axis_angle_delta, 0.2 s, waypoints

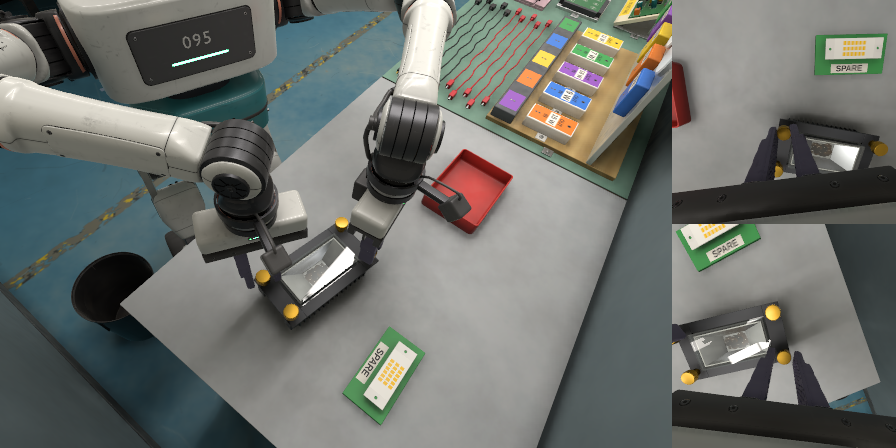R 509 -72 76, 0 0 -100, -22 -98 0, 30. L 555 101 77, 0 0 -100, 47 -88 0, 21. Base. Camera 763 -142 613, -43 34 -84, 53 85 7

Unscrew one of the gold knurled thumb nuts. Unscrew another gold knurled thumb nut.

right position: 0.0 0.0 0.0; rotation: 0.00 0.00 -1.00 55.2
left position: 0.0 0.0 -0.1; rotation: 0.00 0.01 1.00 55.2; gripper: 0.0
base: 0.0 0.0 0.0
